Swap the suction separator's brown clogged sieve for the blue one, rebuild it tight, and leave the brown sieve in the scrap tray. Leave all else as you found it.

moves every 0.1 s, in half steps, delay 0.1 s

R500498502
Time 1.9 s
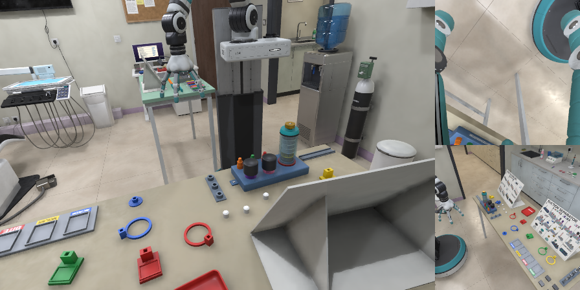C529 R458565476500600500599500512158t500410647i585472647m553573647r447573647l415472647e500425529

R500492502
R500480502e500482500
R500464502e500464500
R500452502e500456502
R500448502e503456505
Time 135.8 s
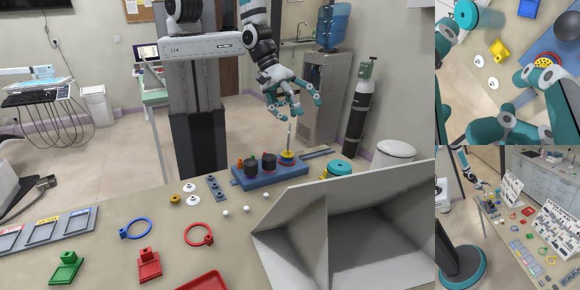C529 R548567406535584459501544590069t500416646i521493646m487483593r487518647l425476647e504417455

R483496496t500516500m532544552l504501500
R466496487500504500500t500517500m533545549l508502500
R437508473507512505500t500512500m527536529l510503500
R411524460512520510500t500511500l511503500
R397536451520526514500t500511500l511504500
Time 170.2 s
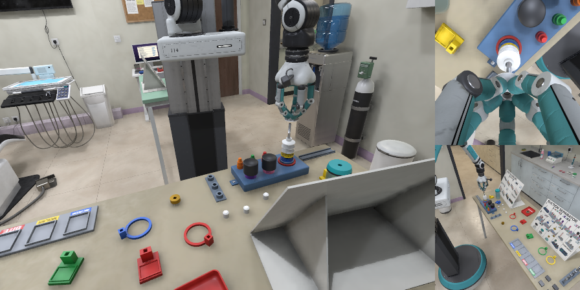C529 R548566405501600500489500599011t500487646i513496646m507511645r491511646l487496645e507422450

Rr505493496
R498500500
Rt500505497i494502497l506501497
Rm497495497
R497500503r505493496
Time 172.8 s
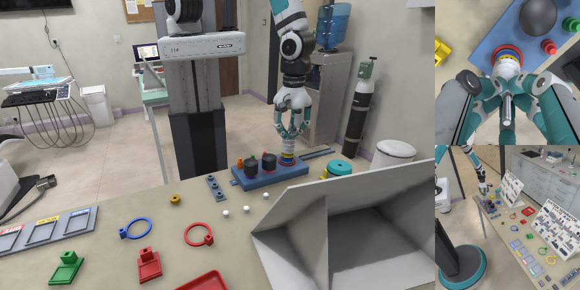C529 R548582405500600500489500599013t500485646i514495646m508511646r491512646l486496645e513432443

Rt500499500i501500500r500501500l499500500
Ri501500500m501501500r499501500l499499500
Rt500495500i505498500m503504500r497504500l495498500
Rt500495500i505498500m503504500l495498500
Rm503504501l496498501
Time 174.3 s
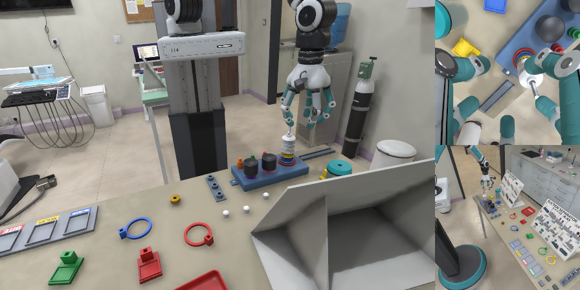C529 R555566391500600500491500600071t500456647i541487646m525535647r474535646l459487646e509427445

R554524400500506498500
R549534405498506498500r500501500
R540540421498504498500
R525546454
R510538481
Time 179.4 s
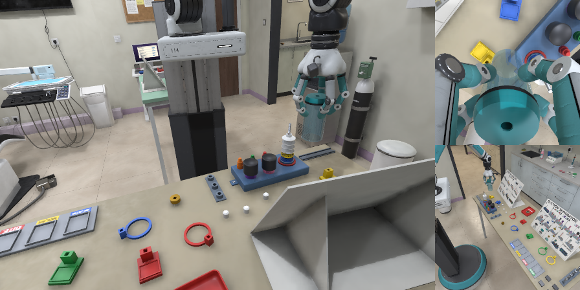C529 R556555389501600500492500600049t500468646i530490646m519526646r481526645l469490646e508426445

R453468582
R467500556502496500500
R484532528
R493552508
R498560500500500502500
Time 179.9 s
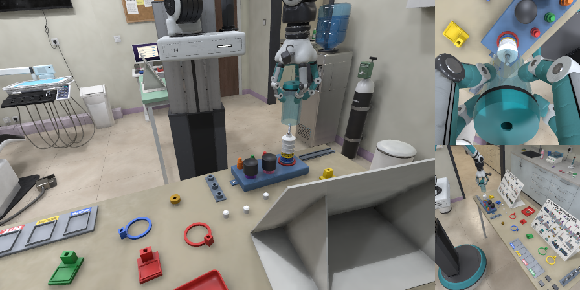C529 R548554405501600500489500599049t500468646i530490646m519526646r481526645l469490646e501415456

R498560500
R497562503
R497564503
R497558503
R498548502
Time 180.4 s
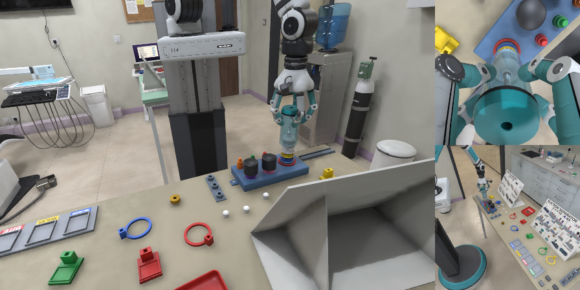C529 R548573405500600501489499599049t500468646i530490646m519526646r481526645l469490646e508424448

R498526502
Rm487485492
hold
hold
hold
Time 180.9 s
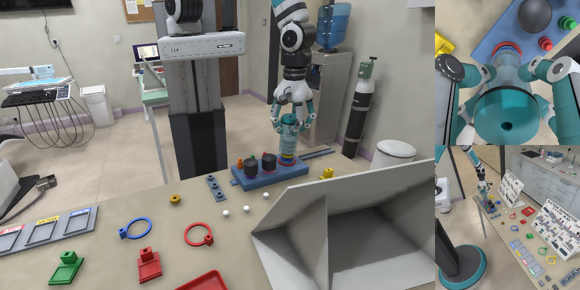C529 R548578405500600500489500599049t500468646i530490646m519526646r481526645l469490646e511429445

R498502502
R498508502
R498508502
R498508502
R497508503
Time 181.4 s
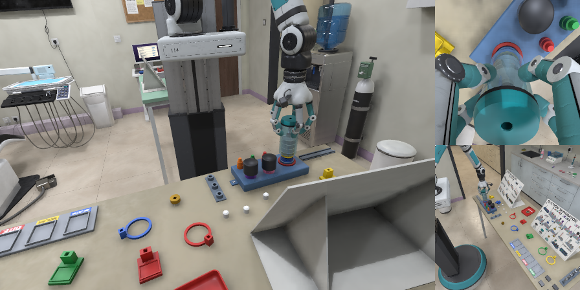C529 R548580405500600500489500599049t500468646i530490646m519526646r481526645l469490646e511430445

R496508501
hold
R498500502
hold
hold
R496510501
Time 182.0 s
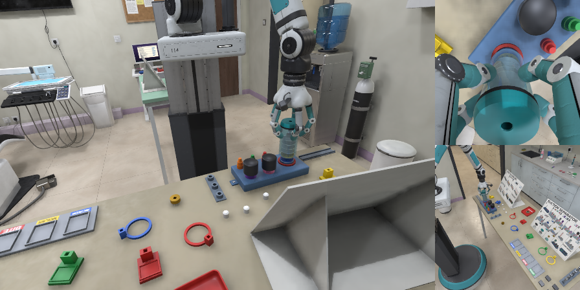C529 R548582405500600500489500599049t500468646i530490646m519526646r481526645l469490646e512431444

R496522501
R498520500
R498512500
R498508502
R497506503
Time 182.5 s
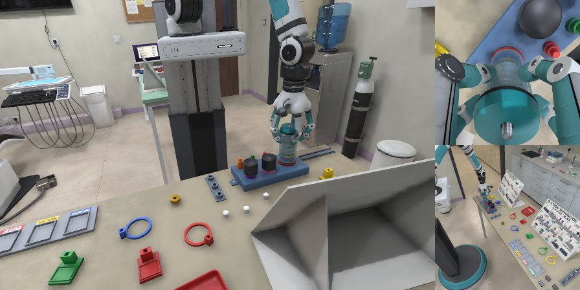C529 R548586405500600500489500599049t500468646i530490646m519526646r481526645l469490646e514434442

R498502502
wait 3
Rt500507497i490504496m493492496r507491496l510504496
Rt500499500i499500500m500499500r500499500l501500500
Ri501500500m500501500r500501500l499500500
hold
Rt500500499m500501500r500500499
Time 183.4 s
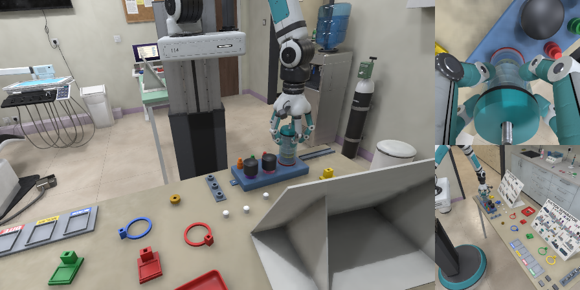C529 R548587405500600500489500599053t500466646i532490646m520527646r479528646l467489646e514435441

Rt500499500i501500500r500500499l499500500
Rt500495500i505498500m503504500r497503500l496498500
Rt500492501i509497500m506507500r495507501l492497500
Rt500496501i504498500m503503500r498503501l497499500
R496478501t500498500i503499500m502502500r498503500l498499500
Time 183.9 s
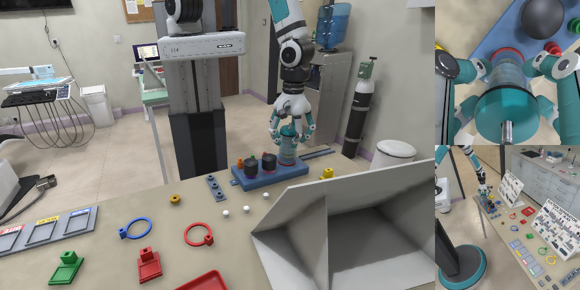C529 R548587405500600500489500599064t500460646i538488646m524532646r476532646l462487646e514435442

R496446501t500498500i502499500m501502500l498500500
R498422502t500498500
R497414503500498500500r500501500
R485432497500502500500
R465460489500508500500
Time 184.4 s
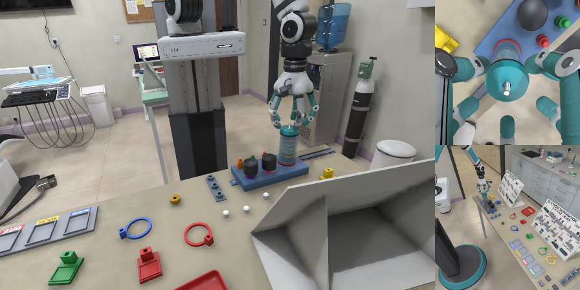C529 R547570405500600500488500599069t500458646i540487646m525534646r475534646l460487646e509425448

R438486477500516500500
R410504465500522500500
R390518459500526500500
R386524458500530500500
R389526459500530500500
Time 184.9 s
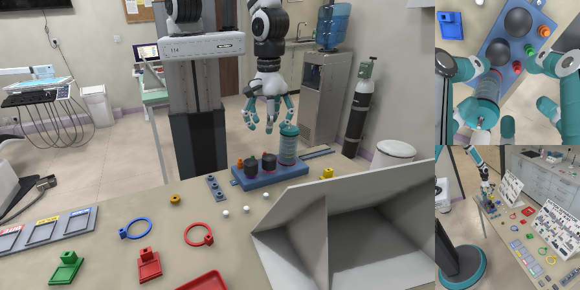C529 R525570396501600500508500600069t500458646i540487646m525535646r476534646l459487646e498421444

R389528461500530502500
R387532462500530502500
R389532459498530500500
R389534459498530500500
R390536459498530502500
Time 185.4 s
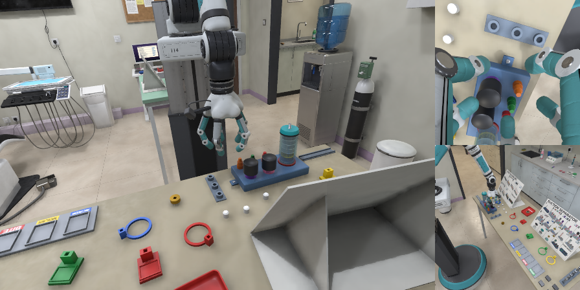C529 R495579385501600500536499593069t500458646i540487646m525535646r476534646l459487646e484426433

R392540458498528502500
R393544460498526500500
R398552463500524500500
R404562466500524502500
R429564475498518502500
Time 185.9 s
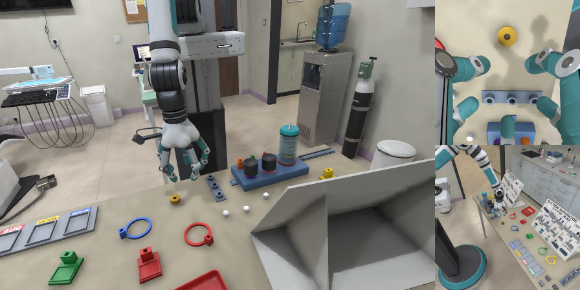C529 R466592374501600501558499581069t500458646i540487646m525535646r476534646l459487646e467437421

R462560486
R487540497498502500500
R496516501
hold
hold
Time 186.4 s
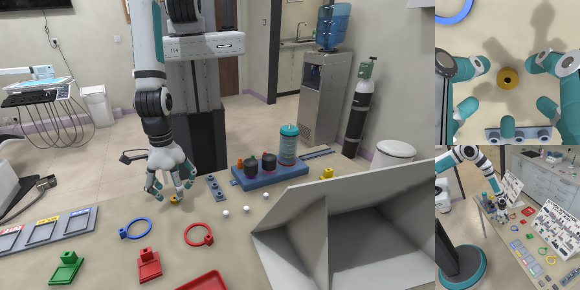C529 R458604371501600500563500577069t500458646i540487646m525535646r476534646l459487646e460449415

hold
hold
R500500502
R502500502
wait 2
R498500502
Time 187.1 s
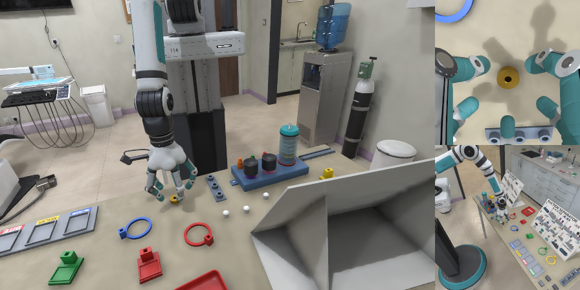C529 R459604371501600500563500577069t500458646i540487646m525535646r476534646l459487646e461449415

R498506502t500503500i497501500m498497500r501498500l503501500
R498516502t500507500i494502500m496494500r503495500l506502500
R498524502t500510500i491503500m494492500r505492500l509503500
R498526500t500511500i489504500m494491500r506491500l510503500
R498524502t500511500i489504500m493491500r507491500l511503500
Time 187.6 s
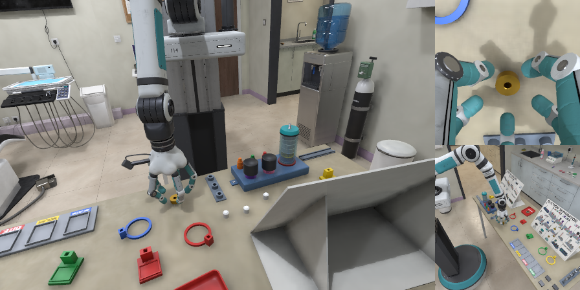C529 R459608372501600500563500577054t500466646i534489646m521529647r479529646l466489646e461452414

R498520502t500511500i489504500m493490500r507491500l511503500
R500514502t500505500i493502500m496494500r506492500l510503500
R500508502t500505500i495501500m497496500r503496500l504501500
Rt500501500i499500500r500499500
R498500502t500504499i494502498m496495498r503497498l504501498
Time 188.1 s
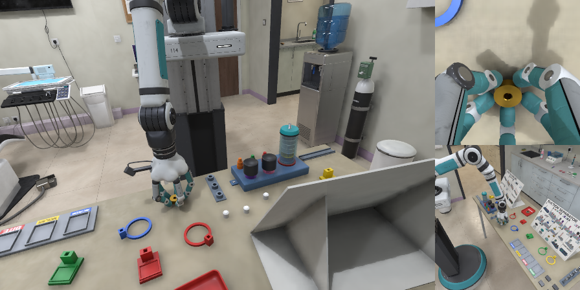C529 R459613372501600500563500577029t500478647i522493647m514519647r487518646l478493646e461456412

Rt500507496i490504495m493491494r506492495l510503495
Rt500507496
Rm495492495
Ri492502496m495493496
hold
hold
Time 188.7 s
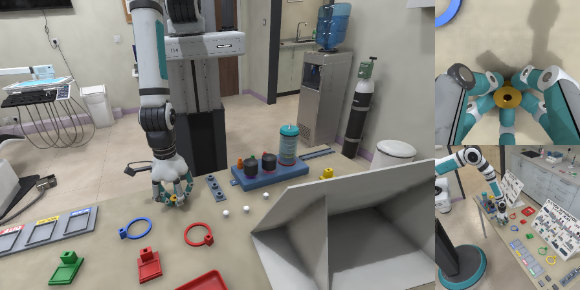C529 R459613372501600500563500577025t500479646i519494646m512517646r487517645l481493645e461456412

hold
R498478500
R502458502
R521438510500496500500
R543426519500490500500
R568426528500478500500t500507497i491503495m494492495r506493495l509503495
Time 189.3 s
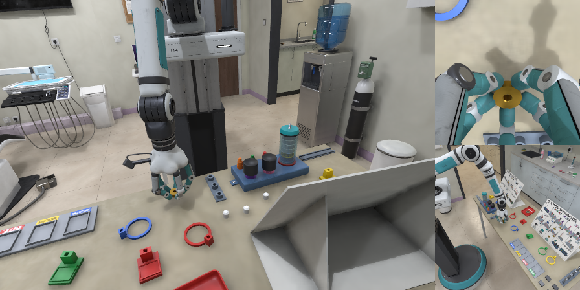C529 R460605372501600500562500578025t500479646i519494646m512517646r487517645l481493645e462449415

R588436536500468500500t500508497i490503495m494490495r507491495l510504495
R597444540500462500500t500509496i488503494m493489494r508490494l512504494
R599448540502458500500
R601450541502456500500
R602454543502456500500m492490493
